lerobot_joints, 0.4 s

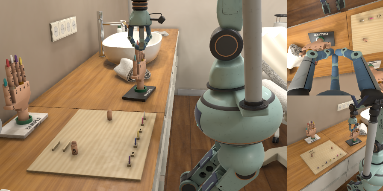R joints 7 -11 126 1 57 -52, 303 -36 244, 0 -1 -100, 70 71 0, 3, tips 0 -11 144, 8 4 143, -7 4 143. Torso joints 272. Base. Camera 150 1108 482, 12 -93 -36, -99 -12 -1
{"j1.pos": 6.6, "j2.pos": -10.6, "j3.pos": 125.8, "j4.pos": 0.6, "j5.pos": 56.6, "j6.pos": -52.1, "grip.pos": 2, "thumb_x.pos": 0.0, "thumb_y.pos": -11.3, "thumb_z.pos": 143.8, "index_x.pos": 7.8, "index_y.pos": 4.4, "index_z.pos": 142.7, "middle_x.pos": -7.1, "middle_y.pos": 3.9, "middle_z.pos": 142.7, "t1.pos": 272.0, "forward.pos": 0.0, "left.pos": 0.0, "turn_left.pos": 0.0}

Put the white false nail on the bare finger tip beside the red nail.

{"j1.pos": -7.9, "j2.pos": -5.1, "j3.pos": 135.3, "j4.pos": -1.3, "j5.pos": 41.5, "j6.pos": 3.5, "grip.pos": 11, "thumb_x.pos": 0.0, "thumb_y.pos": -15.8, "thumb_z.pos": 146.7, "index_x.pos": 13.4, "index_y.pos": 8.1, "index_z.pos": 146.5, "middle_x.pos": -13.8, "middle_y.pos": 7.8, "middle_z.pos": 146.4, "t1.pos": 272.0, "forward.pos": 0.1, "left.pos": 0.0, "turn_left.pos": 0.0}
